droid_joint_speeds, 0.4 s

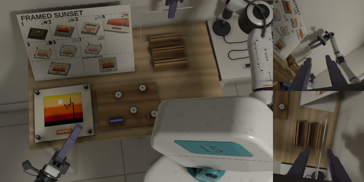R joints 103 37 -95 55 97 -98 137, 591 -343 1043, 0 0 -100, 87 -49 0, 46. L joints 0 42 -14 84 -24 72 -40, 436 192 964, 30 -90 31, -40 18 90, 40. Torso joints 376. Base. Camera 41 234 2131, 31 -23 -92, -61 -80 0

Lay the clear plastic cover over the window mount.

[-0.08, 0.03, 0.00, 0.07, -0.03, 0.08, 0.03, 0.95, 0.00, 0.00, 0.00, 0.00, 0.00, 0.00, 0.00, 0.69, 0.000, 0.000, 0.000, 0.000]
